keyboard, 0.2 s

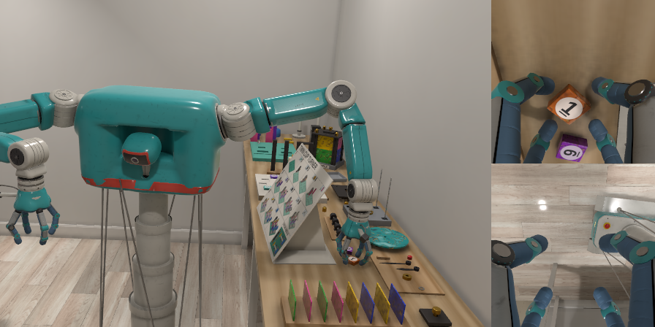R -499 538 1057, 0 100 0, 68 0 74, 67, tips 0 -40 123, 41 0 123, 0 40 123, -40 0 123. L 359 645 1237, -1 100 1, -71 0 -71, 52, tips 0 33 123, 32 0 123, 0 -32 123, -32 0 123. Base. Camera 665, 2 29 96, 100 -6 0

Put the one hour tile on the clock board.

L> f11 w1
